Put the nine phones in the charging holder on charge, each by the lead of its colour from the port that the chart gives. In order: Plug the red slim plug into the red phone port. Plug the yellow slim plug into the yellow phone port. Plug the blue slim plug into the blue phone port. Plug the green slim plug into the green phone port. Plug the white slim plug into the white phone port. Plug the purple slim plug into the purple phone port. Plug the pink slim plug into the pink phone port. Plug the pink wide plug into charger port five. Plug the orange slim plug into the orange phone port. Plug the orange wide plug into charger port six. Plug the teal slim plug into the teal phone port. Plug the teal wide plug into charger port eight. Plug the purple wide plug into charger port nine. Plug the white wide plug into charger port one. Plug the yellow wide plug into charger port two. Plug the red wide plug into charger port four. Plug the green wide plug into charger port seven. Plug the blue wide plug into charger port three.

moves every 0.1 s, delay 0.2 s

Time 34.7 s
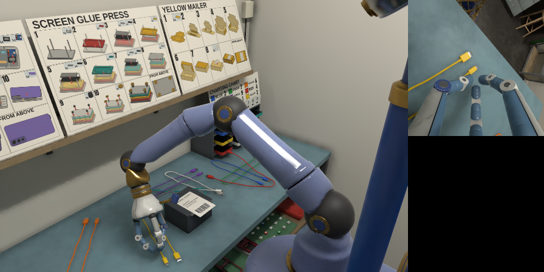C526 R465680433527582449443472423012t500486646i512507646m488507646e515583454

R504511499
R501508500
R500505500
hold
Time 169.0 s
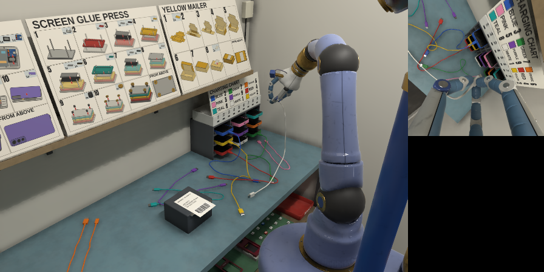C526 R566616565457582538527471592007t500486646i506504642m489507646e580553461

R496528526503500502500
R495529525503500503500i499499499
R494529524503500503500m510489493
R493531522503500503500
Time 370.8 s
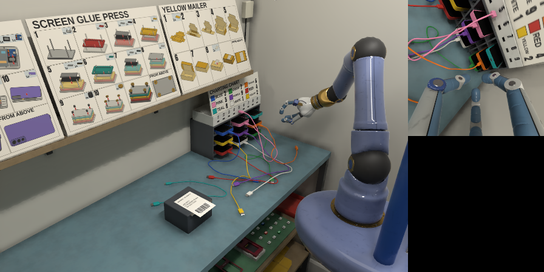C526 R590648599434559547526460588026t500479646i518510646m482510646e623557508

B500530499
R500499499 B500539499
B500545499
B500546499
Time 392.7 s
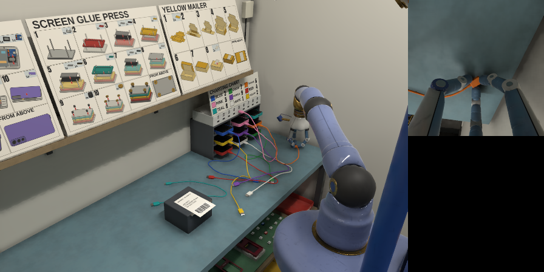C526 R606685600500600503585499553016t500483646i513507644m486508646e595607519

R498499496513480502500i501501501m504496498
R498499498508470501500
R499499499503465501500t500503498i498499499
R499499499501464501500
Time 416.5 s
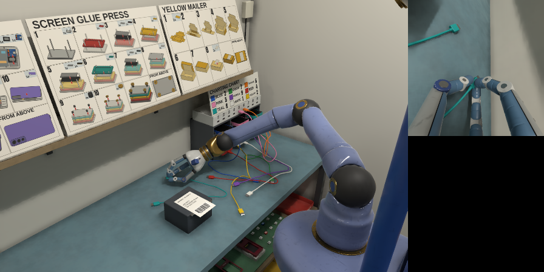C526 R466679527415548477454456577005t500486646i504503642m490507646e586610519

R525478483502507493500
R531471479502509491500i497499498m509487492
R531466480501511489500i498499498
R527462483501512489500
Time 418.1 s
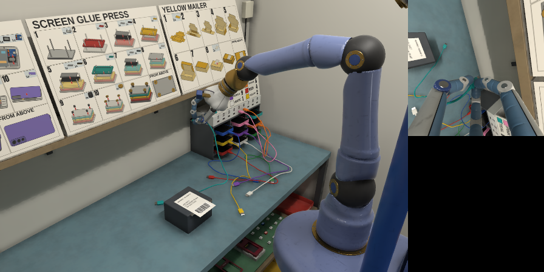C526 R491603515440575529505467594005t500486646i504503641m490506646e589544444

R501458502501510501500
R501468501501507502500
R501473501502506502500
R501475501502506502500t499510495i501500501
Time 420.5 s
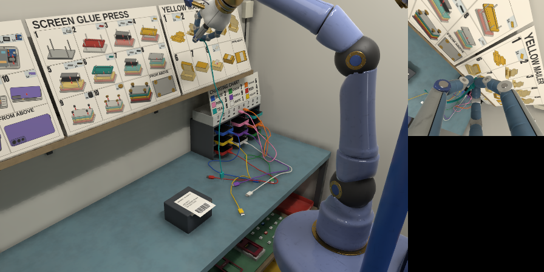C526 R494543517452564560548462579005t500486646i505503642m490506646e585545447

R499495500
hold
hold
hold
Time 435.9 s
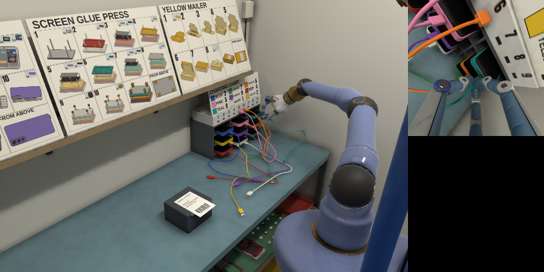C526 R570655617443568546534468588005t500486646i504503642m489506646e630606511

R497500502t499511494
R498501502t499511494
R498501502t499511494
R497501502t499511495i500500501
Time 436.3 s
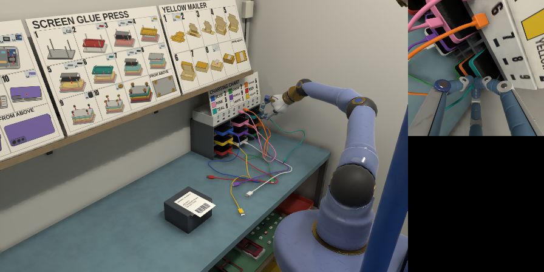C526 R569654618443568546534468588004t500486646i504502641m489506646e629606511

R497501502t499511495
Rt499511495
R498501502t499512495i499500500m511487492
Rt499512494
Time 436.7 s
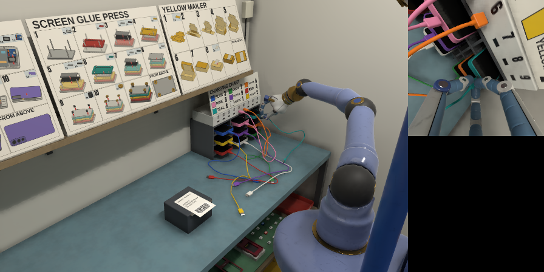C526 R569655619443568546534468588005t500486646i504502642m489506646e629606512

Rt499512494i499500499
Rt499512494
Rt499512494
Rt499512494
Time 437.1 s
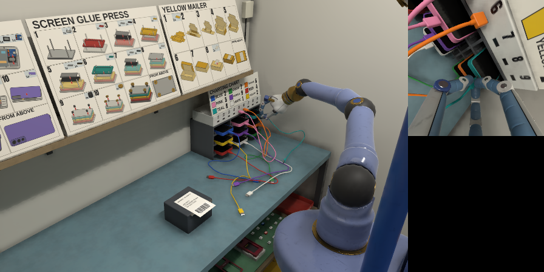C526 R569655619443568546534468589005t500486646i505502642m489505646e628607512

Rt499512494
Rt499512494
Rt499512494
Rt499512494
Rt499512494
Rt499515492i496498498m515485489
Rt499518490i493496496m518484486
R497501502t498518490m518483486
R497501503t498517491
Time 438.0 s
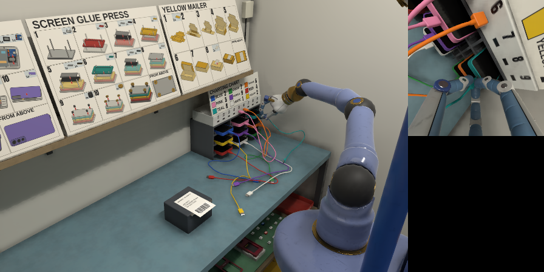C526 R569655619443568546534468589005t500486646i504502642m489505646e628607512

R496502503t498516491
R495502503t498517491m517484486
R495502504t498517491
R494502504t498517491
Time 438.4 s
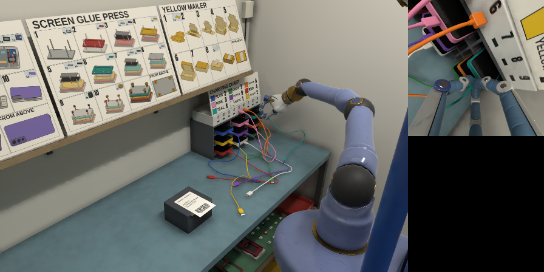C526 R568655619443568546534468588004t500486646i504502641m489505646e628607512

R494502504t498517491i495497497
Rt498517491m517484487
R496502503t498517491
Rt498517491
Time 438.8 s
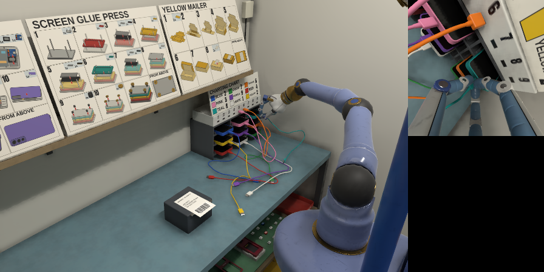C526 R567655620443568546534468589004t500486646i503501641m489505646e627607513

Rt498517491
Rt498517491i496498498
Rt498517491
Rt498517491
Rt498517491
Rt498517491i497498498
Rt498517491
Rt498517491
Rt498517491
R498501501t498517491
R500500499t499513493i498498499m514489491
R500500499t500504498i499499499m505495497
R500500500t500499500i500500499m500499500
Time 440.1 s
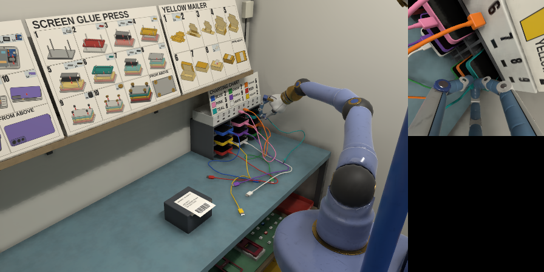C526 R568655619443568546534468588004t500486646i504502641m489506646e627607512

Rt500498500i501501500m499500500
Rt500498500i502501501m498500500
Rt500498500i503502501
Rt500495500i507504502m494503500
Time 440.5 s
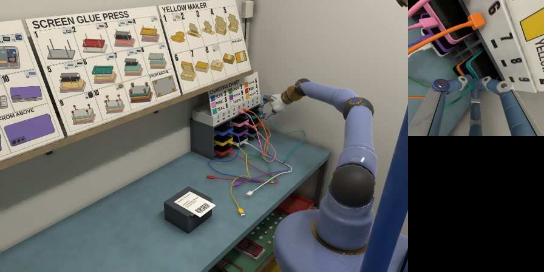C526 R568655620443567546534468588008t500483646i504502641m487507646e627607512

Rt500494500i511506503m492505500
Rt500496500i511506504m494504500
Ri508505503
Ri505503502m500501500
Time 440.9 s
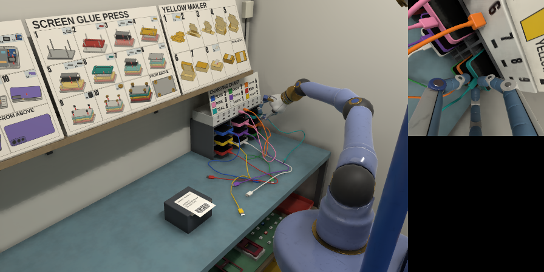C526 R568655620443568546534468588024t500478646i514508644m481510646e627607512

Ri503502501
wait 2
R502499498
R505500495
R509500491
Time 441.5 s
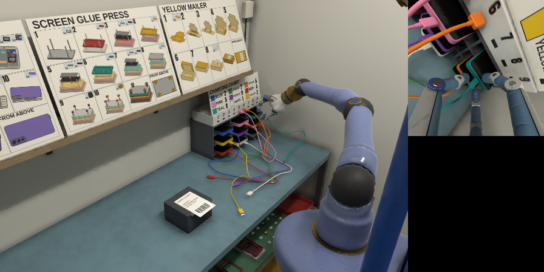C526 R568655619443568546534468588029t500477646i519511646m480511646e628606512

R511501490
R510500492
R507500494500500500500
hold
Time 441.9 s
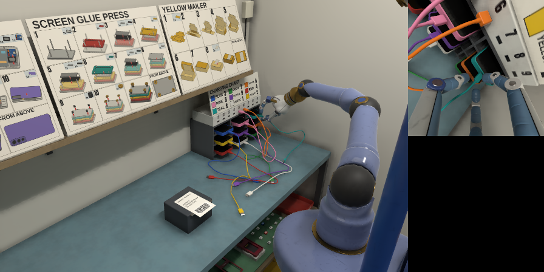C526 R572655616443567547534468588029t500477646i519511646m480511646e633604509

hold
hold
hold
hold
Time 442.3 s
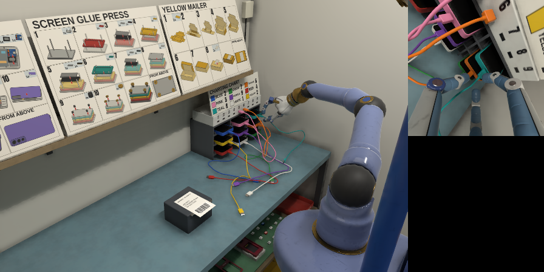C526 R573655615443567547534468588029t500477646i519511646m480511646e634604508

hold
R507494493499498497500t500504500i497499500m503498500e504496496
R516488484497495493500t500501500i499500500m501500500e506488492
R524483474496490488500t500501500m501500500e506482490
R528483468495484485500t500501500i499499500m501499500
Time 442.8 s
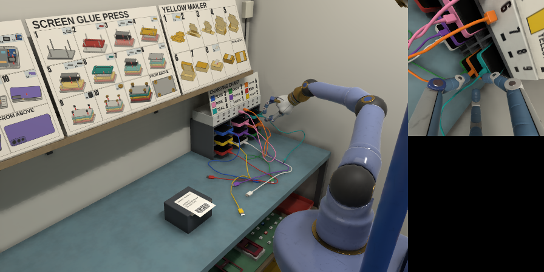C526 R576652611445571543529468590025t500480646i518510646m482510646e636601506

R524490468495476485500m501499500
R519499471496469486500t500501500i500499500m500499500
R515505473497466487500i499500500m501500500
R513507474499466488500t500501500m501499500
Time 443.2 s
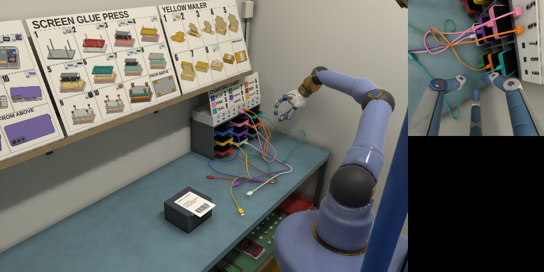C526 R587649597451584522490470595023t500481646i517510646m483510646e637597504

R510510475501466491500i499500500m501500500
R507514476502465494500e500511505
R505518478502464497500
R503521480502464500500
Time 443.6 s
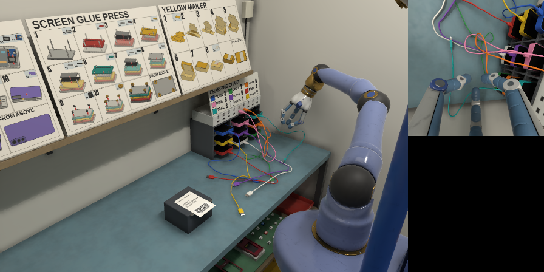C526 R591653585457590500441472576022t500481646i516510646m483510646e636600506

R501524483501464502500
R501527485500464503500
R498529490499468504500
R496529495499474503500
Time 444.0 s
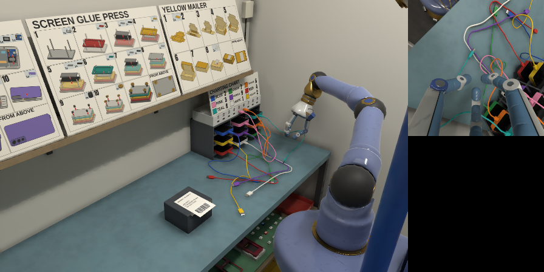C526 R592664577461590480411468533022t500482646i516510646m484510646e634608510

R496525499498480502500
R497518500498486501500
R498510500499493501500
R499503499500498500500
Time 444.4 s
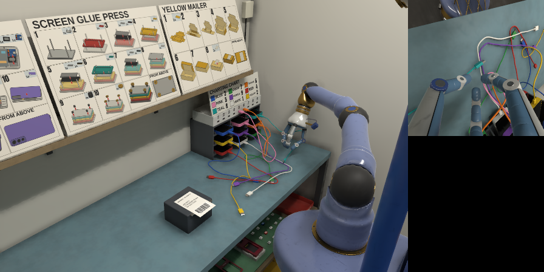C526 R591675575466587466407465504022t500482646i516510646m484510646e624617516

hold
hold
hold
hold
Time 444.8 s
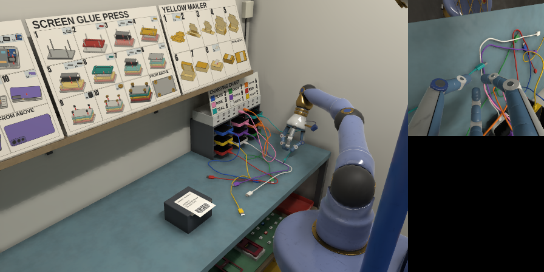C526 R591676575466587465406465503022t500482646i516510646m484510646e623617516

hold
R497502495498501497500
R495506490495502494500
R494508487494502493500e498504502
R493509487494501494500e498505502
R495509490496501496500
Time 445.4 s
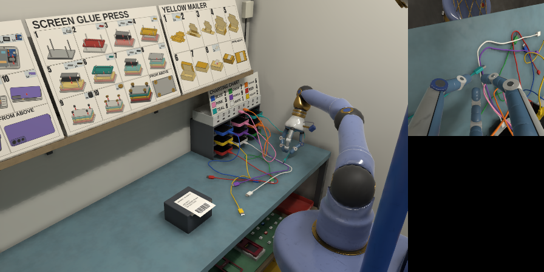C526 R589678571472587461404472507022t500482646i516510646m484510646e623618516

R496510493
R497510495
R498507496
R499504498
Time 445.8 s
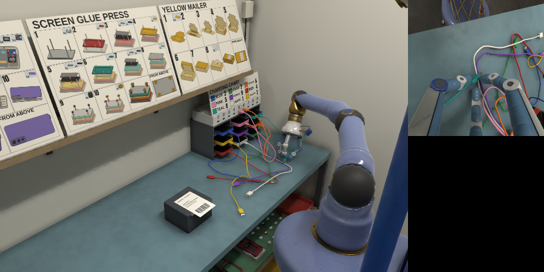C526 R587683567474587458403475508022t500482646i516510646m484510646e624619516

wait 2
Rt500502500i498499500m502499500
Rt500504500i497498500m504498500
Rt500504500i497498500
Rt500504500i496498500m504498500
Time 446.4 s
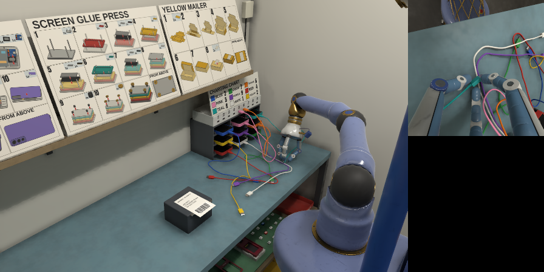C526 R587683567474587458403475508020t500483646i515509646m484509646e625619516

Rt500504500i496498500m504498500
Rt500504500i496497500m504497500
Rt500504500i501500500m504497500
Rt500501499i497498498m502498498
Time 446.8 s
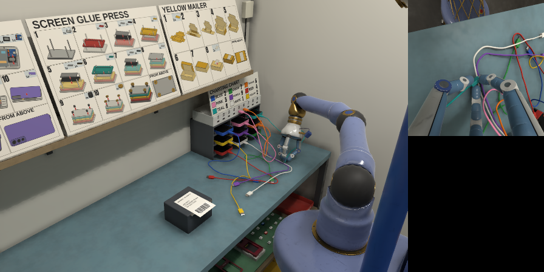C526 R587683567474587458403475508011t500488646i512508647m489507647e625619516

Rt500504497i493496496m506496496
Rt500507496i489494494m509494494
Rt500506497i493496497m507495496
Rm508495496
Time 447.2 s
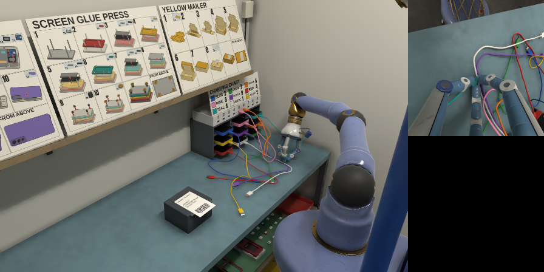C526 R587683567474587458403475508007t500489646i510506646m490506646e625619516

hold
Rt500506497i493496496m508494495
hold
hold
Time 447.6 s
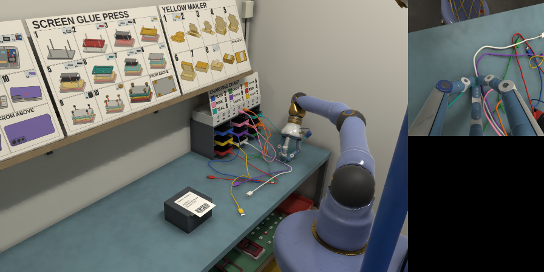C526 R587683567474587458403475508006t500489646i510506646m490506646e625619516

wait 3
R501494501500504500500
R502489502499509500500
R503490504499518499500
R504494506498526498500
R505497506497530498500e522497490
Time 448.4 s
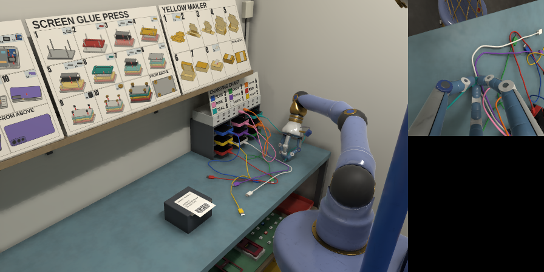C526 R587680568470587460405476518006t500489646i510506646m490506646e628617514

R505499506497530499500
R505499505496530499500m507493496
R505499505495530499500
R505499507494530499500
